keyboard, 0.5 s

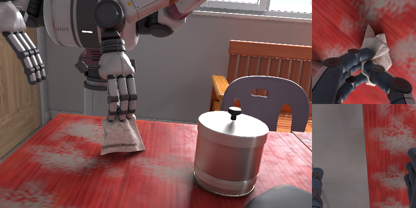R -322 143 595, 0 100 0, 100 0 -6, 126, tips 0 -75 145, 23 74 147, 0 74 147, -23 74 147. L -73 235 632, 16 94 -30, -46 35 82, 2, tips 0 8 146, 23 2 146, 0 -11 149, -23 -1 146. Camera 1076, 2 31 95, 100 -7 0

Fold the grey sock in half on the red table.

L> a2 w3 k1 l1 x2 thumb 0 -1 -1 middle 0 1 0 ring 0 1 0
